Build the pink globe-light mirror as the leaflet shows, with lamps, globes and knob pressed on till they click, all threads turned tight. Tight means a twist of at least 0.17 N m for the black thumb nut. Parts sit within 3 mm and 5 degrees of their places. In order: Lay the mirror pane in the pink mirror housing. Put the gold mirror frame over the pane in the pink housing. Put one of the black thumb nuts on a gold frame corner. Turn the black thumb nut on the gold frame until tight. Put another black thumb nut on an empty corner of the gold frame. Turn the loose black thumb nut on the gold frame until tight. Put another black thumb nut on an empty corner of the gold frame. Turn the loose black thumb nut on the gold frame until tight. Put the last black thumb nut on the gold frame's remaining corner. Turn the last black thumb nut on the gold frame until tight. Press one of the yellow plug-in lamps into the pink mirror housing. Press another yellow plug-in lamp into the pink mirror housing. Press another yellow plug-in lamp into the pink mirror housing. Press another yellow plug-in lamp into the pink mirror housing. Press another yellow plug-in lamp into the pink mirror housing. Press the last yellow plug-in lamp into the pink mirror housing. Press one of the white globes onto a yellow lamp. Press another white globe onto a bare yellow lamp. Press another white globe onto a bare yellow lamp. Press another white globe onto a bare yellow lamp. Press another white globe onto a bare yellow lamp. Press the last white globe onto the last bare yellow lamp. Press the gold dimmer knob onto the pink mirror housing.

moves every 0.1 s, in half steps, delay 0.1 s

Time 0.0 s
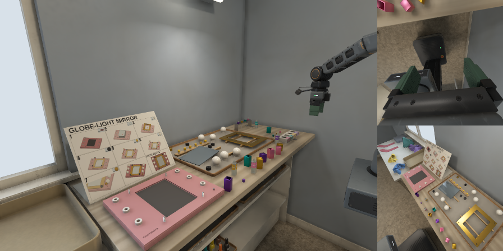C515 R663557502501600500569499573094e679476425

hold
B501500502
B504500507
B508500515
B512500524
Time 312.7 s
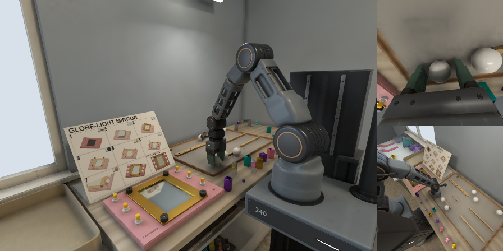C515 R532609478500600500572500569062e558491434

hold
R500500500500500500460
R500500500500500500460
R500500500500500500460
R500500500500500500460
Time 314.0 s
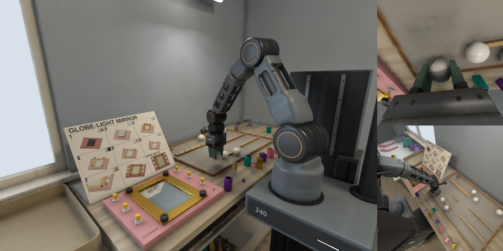C515 R531595477500600501572500569041e563484424

R447428446
R427460426
R420486417498500500500
R418500415
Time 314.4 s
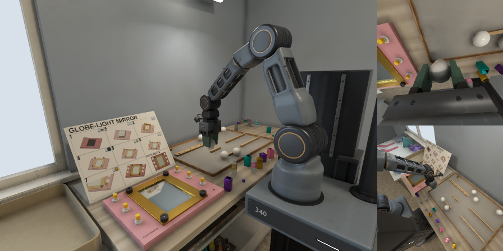C515 R522583468500600501572499569041e564481416

R418502415
R416502413
R416502413
R416502415
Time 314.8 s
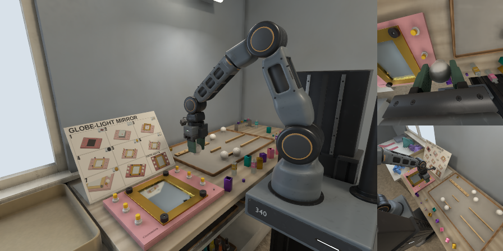C515 R503582448500600501572499569041e557481409

R418502415
R416502413
R416502413
R416502415
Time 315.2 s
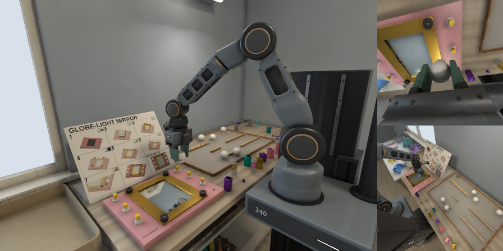C515 R485582431500600501572499569041e548484405

R416502415
R416506415
R418508415
R423516420
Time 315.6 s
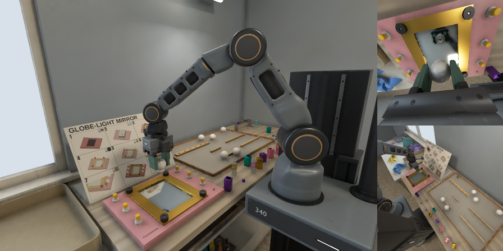C515 R468583413500600501572500569041e538489400

R425526424
R432538430
R436542435
R449538450
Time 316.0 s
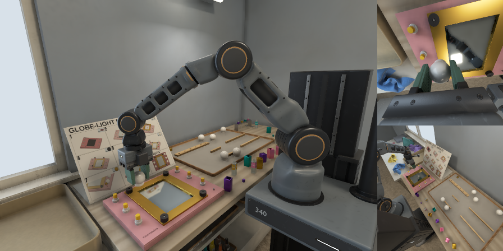C515 R455587400500600501572500569041e529496396

R465532463
R482520481
hold
hold
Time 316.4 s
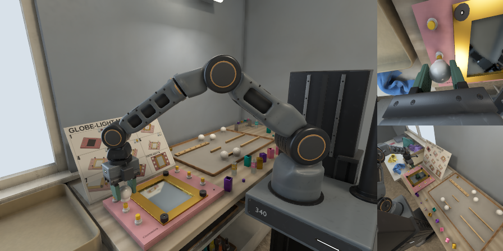C515 R447594392500600500572500569041e522503392

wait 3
R500500500
hold
hold
R500520500
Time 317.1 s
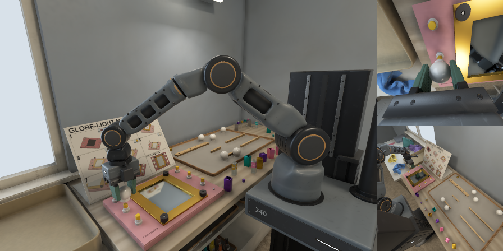C515 R447594392499600500572500569041e522503392

R498540500
R498544500
R498532500
R500524500500500500500
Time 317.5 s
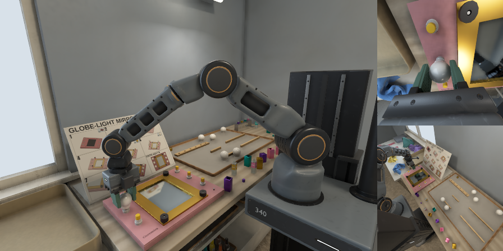C515 R447601392500600500572500569041e519507392

R500520500
R500520500
R502520500
R500522500
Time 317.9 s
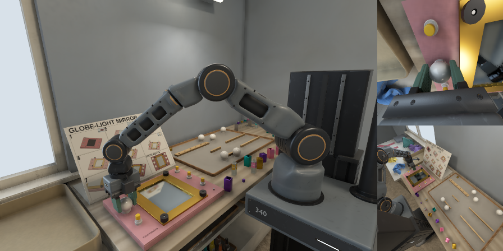C515 R447604392499600500572500569041e518508392

R500530500
hold
hold
R500520500
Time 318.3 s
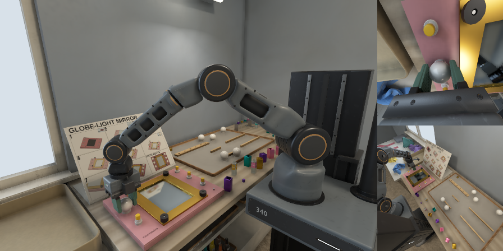C515 R447604392499600500572500569041e517509392

R500512500
R500504500
R500496500
hold
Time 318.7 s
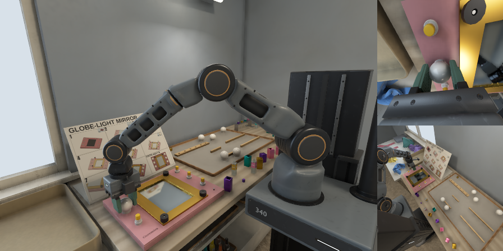C515 R447604392499600500572500569041e518508392

hold
R500494500500500498517
hold
hold
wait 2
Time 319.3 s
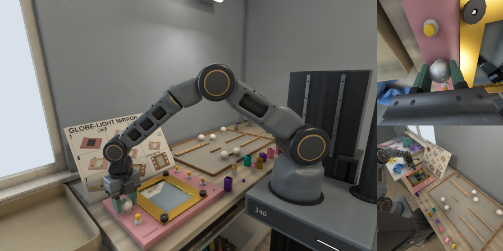C515 R446604392499600500572500569048e518508392

R502502500
hold
hold
hold
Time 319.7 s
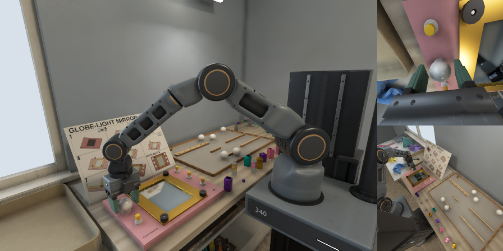C515 R447603392500600500572500569058e518508392

R500476500500500500504
R502446502
R509418509500504500500
R520410520500508500500
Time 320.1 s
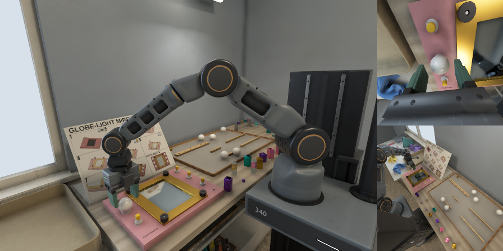C515 R447594392500600500573500569062e522503392

R540426543500514500500
R562452563500520500500
R573478578500526500500
R575494582500528500500
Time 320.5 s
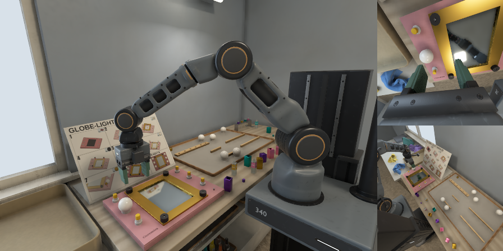C515 R459583404499600500581501558062e533492397

R577502582500528498500
R577500582500528498500
R577500582500528500500
R577500582502528500500
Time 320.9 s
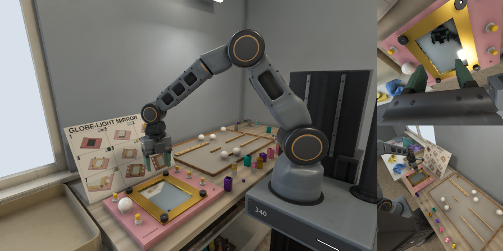C515 R475583421499600499591501540062e543486403

R575500582502528498500
R575500582500526498500
R578500584500526500500
R578500584502528500500
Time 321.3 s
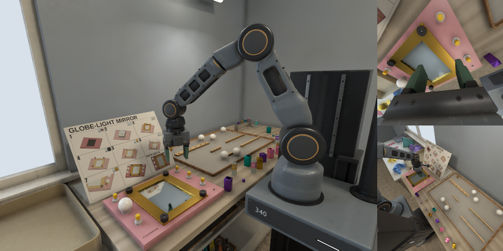C515 R491583438500600499598501522062e552482408

R577500582502528498500
R575500582500528498500
R576500584500528500500
R578500584502528500500
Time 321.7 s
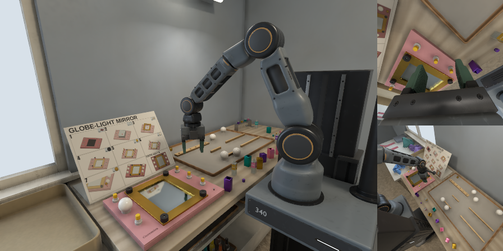C515 R505583452500600499600500504062e557481411

R578500584502526498500
R576500584500526498500
R575506582500526500500
R573512580502522500500
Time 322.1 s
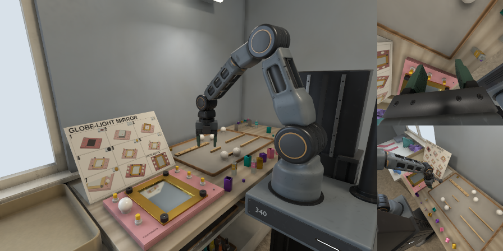C515 R524583471500600499598500482062e564481418

R571522576502518500500
R564532571502512498500
R558542565500508498500
R551548558
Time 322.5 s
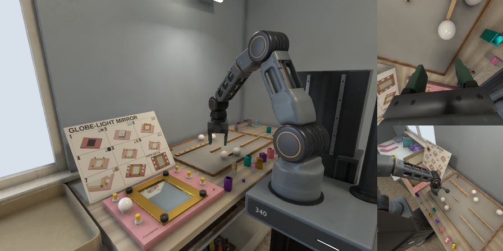C515 R538589485500600500596500473062e566485427

R540544547
R529532534502500500500
R516516517
R505506506
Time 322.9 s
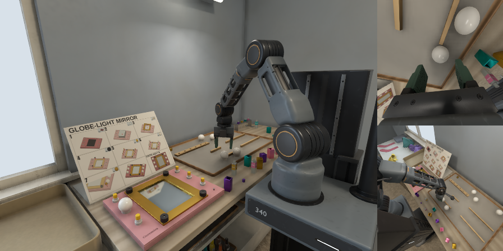C515 R544596492500600499596500472062e566488434

hold
hold
hold
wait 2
R502516504
